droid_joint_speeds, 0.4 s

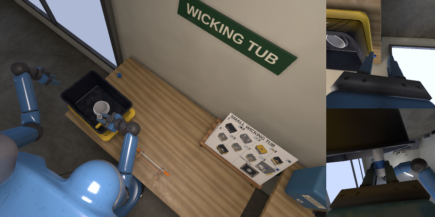R joints -5 -10 114 67 -81 -72, 406 16 1014, 17 93 -34, -98 18 0, 26. L joints 27 20 99 23 -105 -53, 564 367 1005, 35 -24 -91, 57 82 0, 40. Torso joints 750. Base. Camera 104 -353 2045, 40 4 -91, 24 -97 6

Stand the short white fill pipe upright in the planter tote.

[0.00, -0.01, -0.22, 0.05, 0.09, -0.22, 0.51, 0.00, 0.00, 0.00, 0.00, 0.00, 0.00, 0.57, 0.000, 0.000, 0.000, 0.000]
